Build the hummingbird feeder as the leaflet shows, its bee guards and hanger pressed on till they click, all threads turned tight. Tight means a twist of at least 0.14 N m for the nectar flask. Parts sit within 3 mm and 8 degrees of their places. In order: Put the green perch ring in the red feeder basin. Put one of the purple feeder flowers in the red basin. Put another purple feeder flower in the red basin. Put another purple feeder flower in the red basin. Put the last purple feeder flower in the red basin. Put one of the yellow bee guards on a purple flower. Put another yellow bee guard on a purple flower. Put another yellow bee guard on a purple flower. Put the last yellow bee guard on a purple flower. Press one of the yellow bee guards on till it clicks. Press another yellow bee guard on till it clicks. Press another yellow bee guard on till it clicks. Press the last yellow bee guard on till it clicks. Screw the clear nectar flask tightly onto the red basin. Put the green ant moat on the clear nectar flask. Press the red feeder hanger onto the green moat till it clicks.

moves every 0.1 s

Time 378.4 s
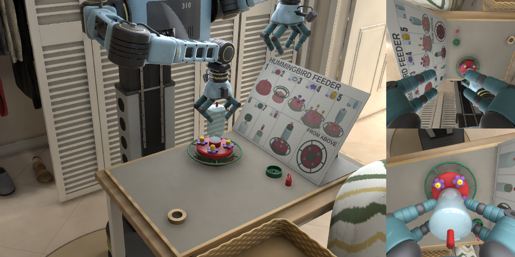C527 R521641537500600500591500541039t519472612i519528612m481528612r481471613e463570491 L566583528500600500417500445045t519531615i519469615m481469615r481531615e591541599

R499504501500524500500t500514493i500479490m500479490r500522489
R500506500500543500500t500516491i500477487m500477487r500524486
R499505500500557500500t500515492r500523487
R499505500500568500500m500478488
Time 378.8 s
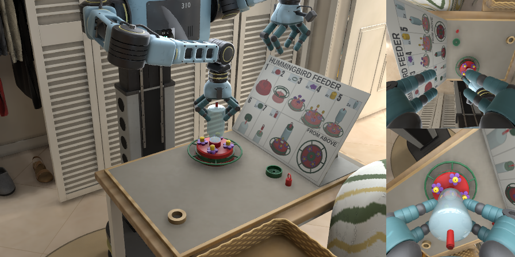C527 R521641537500600500600500497036t519474612i519526612m481526612r481473613e463571491 L566583528500600500417500445045t519531615i519469615m481469615r481531615e591541599

R499504500500572500500
R499504500500574500500
R499505500500575500500
R499504500500575500500
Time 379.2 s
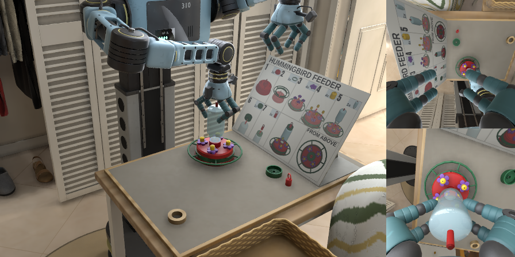C527 R521641537500600500575500434036t519474612i519526612m481526612r481473613e462573491 L566583528500600500417500445045t519531615i519469615m481469615r481531615e591541599

R499504500500575500500
R499504500500575500500
R499504500500575500500
R499504500500575500500
